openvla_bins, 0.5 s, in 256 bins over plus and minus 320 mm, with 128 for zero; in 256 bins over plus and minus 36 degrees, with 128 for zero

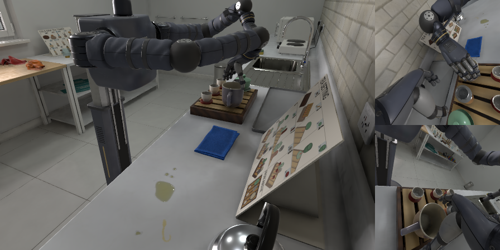R 197 -180 979, 1 87 48, -39 -44 81, 96, tips 15 -19 119, 21 113 120, 4 113 121, -13 113 118, -28 110 98. L 279 -320 1046, -1 88 48, -35 -45 82, 62, tips 15 -8 124, 24 -85 126, 6 -85 125, -10 -40 66, -21 -39 59. Base. Camera 1364, 0 -88 -48

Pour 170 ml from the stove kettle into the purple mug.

125 141 78 152 202 154 255 128 128 128 128 128 128 128 128 128 128 128 128 128 128 128 128 128 128 128 128 128 165 128 128 128 128 128 128 128 128 128 128 128 128 128 128 128 128 128 128
